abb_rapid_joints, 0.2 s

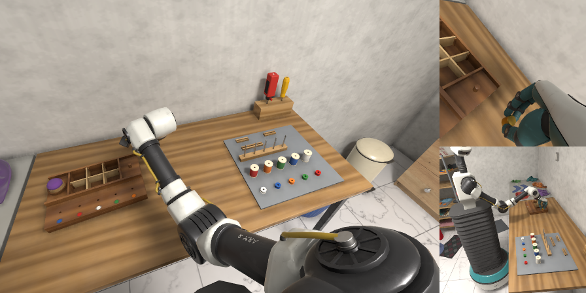R joints 40 -5 76 -3 -76 -2, 645 -184 895, 1 0 -100, 100 7 1, 10, tips 15 33 124, 23 58 125, 6 58 125, -10 43 56, -22 42 51. Torso joints 348. Base. Head -37 43. Camera 76 -53 1453, 56 -44 -70, -60 -80 2
MoveAbsJ [40.2,-5.3,75.6,-3.2,-76.2,-2.5], vmax, fine, tool0;
g_MoveTo 10.0;
Set_thumb [15.4,33.2,124.2];
Set_index [23.5,57.9,125.0];
Set_middle [5.9,58.5,124.5];
Set_ring [-9.9,43.3,55.8];
Set_little [-21.5,41.5,51.0];
Set_torso [348.0];
Set_base [0.0,0.0,0.0];
Set_head [-36.8,42.6];

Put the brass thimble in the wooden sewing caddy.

MoveAbsJ [44.1,-9.4,67.1,-3.9,-71.4,-5.5], vmax, fine, tool0;
g_MoveTo 0.0;
Set_thumb [15.6,43.3,121.3];
Set_index [22.5,53.2,123.4];
Set_middle [5.8,53.6,122.3];
Set_ring [-10.3,42.7,55.9];
Set_little [-20.7,40.7,51.7];
Set_head [-36.7,42.6];
